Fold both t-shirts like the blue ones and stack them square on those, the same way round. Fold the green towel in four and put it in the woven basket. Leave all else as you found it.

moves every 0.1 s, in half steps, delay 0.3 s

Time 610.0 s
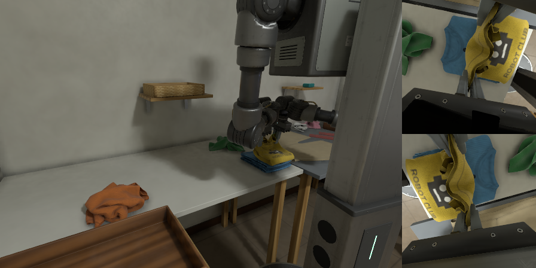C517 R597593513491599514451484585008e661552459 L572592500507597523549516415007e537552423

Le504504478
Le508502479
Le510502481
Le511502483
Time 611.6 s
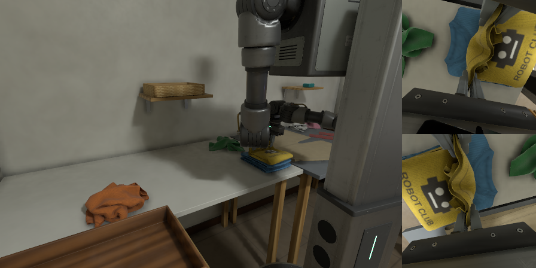C517 R592602519494599509450489586008e649551460 L567601507509598518550511414007e546551422

R503520510 L499520510498498498500
L499516506
L498512504498500500500
hold
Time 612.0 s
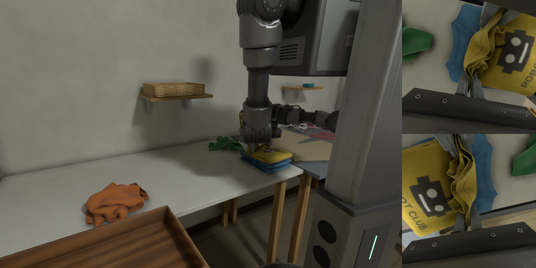C517 R591606521496600506450493586008e644550462 L566606511510598515550508413007e548550427

hold
hold
hold
R499506510500500502512 L495504506500500504513
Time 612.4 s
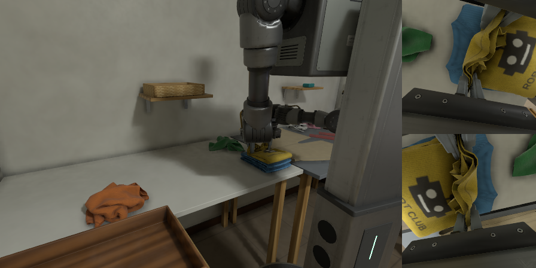C517 R591606521496600506450493586008e644550462 L566606511511598514550507414007e548550427

R495500514502500504528 L491498513501498506529
R492498519504500504500 L487498517503498506500
R490498521506500503540 L488498519504500506540
R491496517508500503500 L489494517506500505527
R493494513508500503526 L491494513508500503527
R493494515508500503500 L491494515508500503500
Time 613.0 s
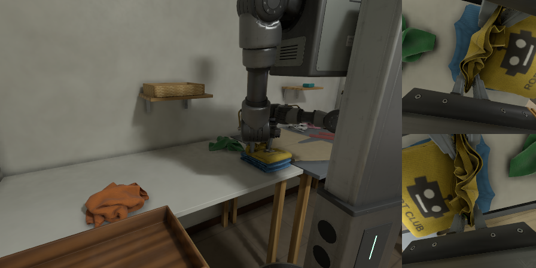C517 R590605524494600507450491586033e643550462 L565606514508599515550509414032e546550429

R489492517506500505510 L491492517506500503510
R488490521506500505500 L488490521506500505500
R486488523506500503500 L486488523506500503500
R488488523508500503500 L486486523506500503500
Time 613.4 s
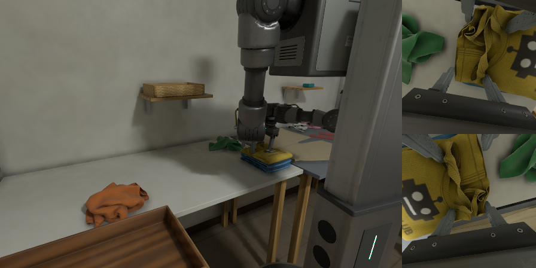C517 R588604528491599512450485586073e642549462 L563604517505598520549515414073e543550431

R488486521508500503500 L488486521506500503500
R490486521506500503500 L490486521506500505500
R488486521506500503500 L488486521506500503500
R488486519 L490486519504500502500
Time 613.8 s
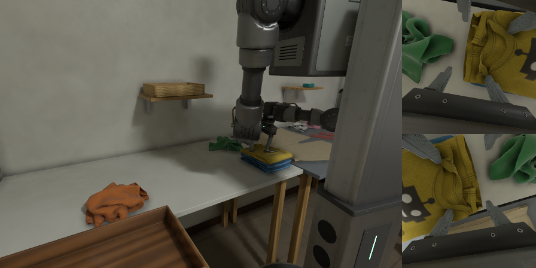C517 R586602532488598517451480585076e641549464 L560602521502597524549520415076e540549433

R489480517 L489480517
R495468510 L495470510
R498462504 L498462504
R500472500 L502472500
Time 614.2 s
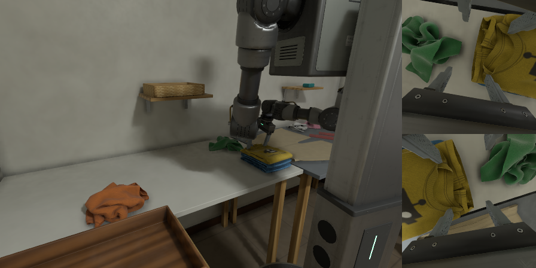C517 R583599536487597520451476584076e640548467 L558599525500596527549524416076e539548435

hold
hold
hold
hold
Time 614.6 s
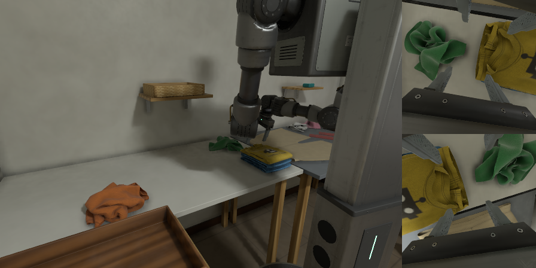C517 R583593537487597520451476584076e640547468 L558593526500596528549524416076e539548436

R504488500502506504500 L494492495502496502500
R510474499507512507500 L487480489506490503500
R516462499511520511500 L481470484509484507500
R518458496513524515500 L476466482511482507500
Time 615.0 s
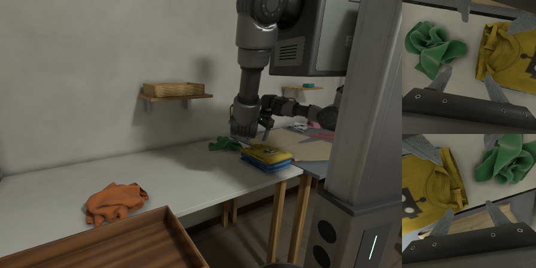C517 R583593537487597520451476584076e641547468 L557593526500596528549524416076e539548436

R520466498511528515500 L472468482511480507500
R522478500505530514500 L472474480510480505500
R524486500501532512500 L470480482508478501500
R526486500499532514500 L469484485508478495500
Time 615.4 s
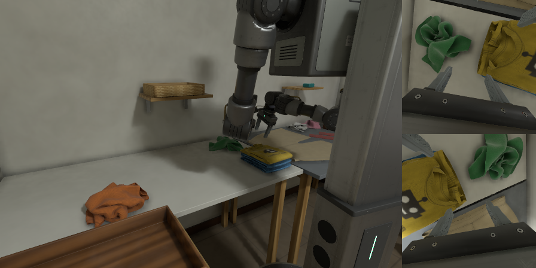C517 R586585537482594530467465588076e649549467 L553587523492594533557532424076e528548433

R528488500499532514500 L467488485507478491500
R530488499497532512500 L469488485505478490500
R530490497497530512500e520500504 L467488485505478490500
R532490499499532512497 L467488487507478489497
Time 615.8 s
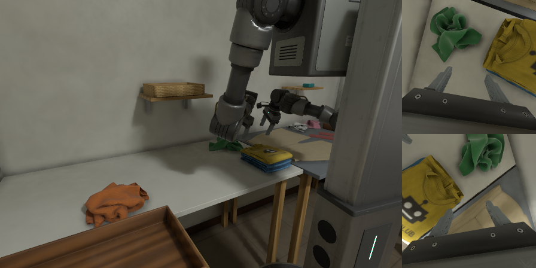C517 R591582537480592535491463592076e654550465 L547583520487592538568536436076e521548430

R532492499499532512500 L463492489507478491500
R534492499497532512500 L463492491507478491500
R536494497497532514500 L461490491507478491500
R538494499497532514500 L461492489507478491500
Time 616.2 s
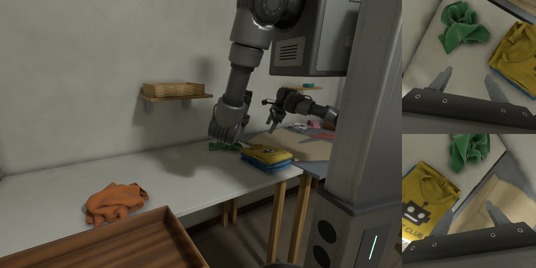C517 R597580536480590539515464592073e659551467 L540580517488591540579533449076e519550424

R540494499499532512500 L461492491507478491500
R540494499499532512500 L459494493507478489500
R542496500497530512500 L459494495507478489500
R544498500497530512497 L459494495507478491497
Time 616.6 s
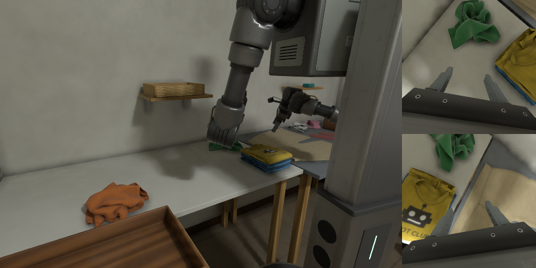C517 R605578536480589541539468586073e665551465 L532578515488590543588530464073e518550419

R546496498497532512497 L455494496507478491497
R546496498499532512500 L453496496507478491500
R548498498499532512500 L456498498507476491500
R550500498499530512500 L456498500507478491500
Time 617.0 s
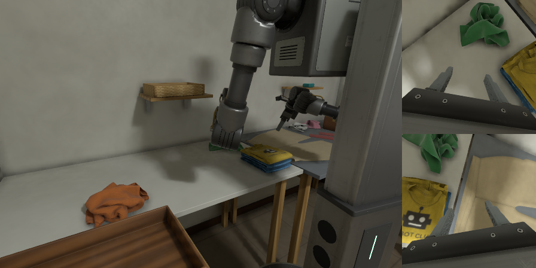C517 R613577536482588544560474576070e672551465 L524577514487588545595524479070e522552415

R540500501499524510500 L464500501505482494500
R528502500499518508500 L474500500504488496500
R514500501498510504500 L484498499
hold
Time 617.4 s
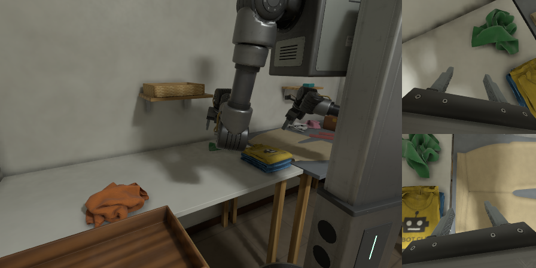C517 R623577536484587547577481561070e677551461 L515577513486587547598518495070e528553414

L498500500
hold
hold
B500500501
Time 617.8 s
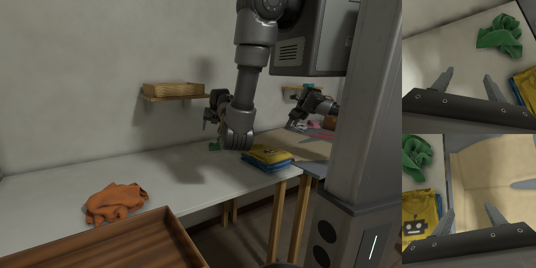C517 R626577536485587547581483556070e677551460 L512577513485587548599517499070e528553414

B500500506
B500500513
B499500521
R498500498 B499500527
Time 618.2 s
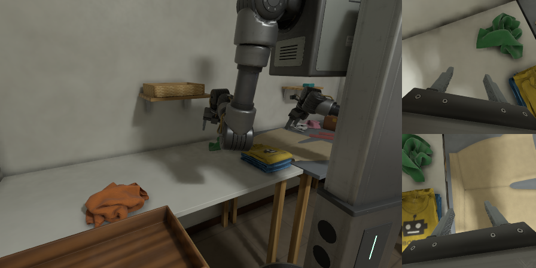C517 R626577536485587547581483556070e676551460 L512577513485587548598517499070e528553414

L500500498500498500500 B499500535
B499500541
R498500500 L498500500 B498500547
L498500500 B498500552
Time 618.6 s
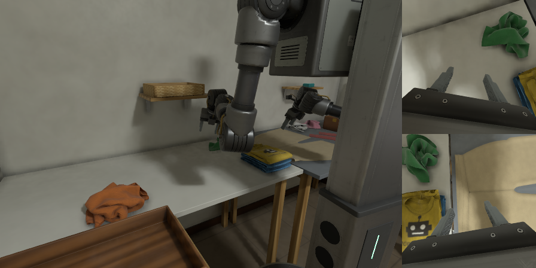C517 R617577536482587546577483561070e673551465 L506577507482587547598517506070e527553408

L500500498 B497500559
B497500564
R498498500 L500500498 B497500568
B497500573
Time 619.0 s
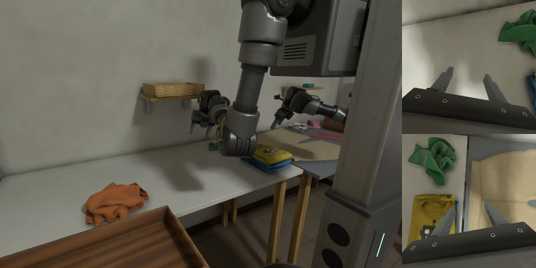C517 R599577536476587543568483572070e664551474 L493577492475587543596517520070e528552395

R498500500 B497500576
B497500580
L500498498 B497500583
B496500587
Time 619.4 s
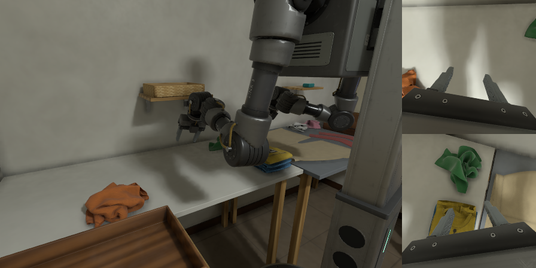C517 R574577532468587538552483584070e649551484 L478577466467587538591517539070e532552379

B496500588
B496500589
B496500591
B496500590
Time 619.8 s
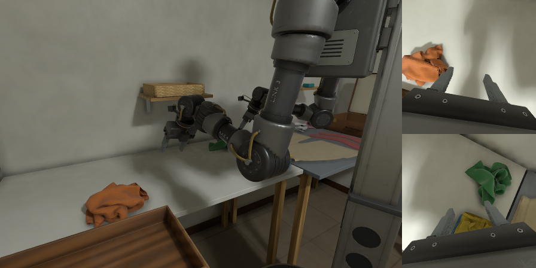C517 R545577520460587529531483594070e629551491 L468577433459587529579517559070e542553361

B496500590
B497500588
B497500588
B496500586
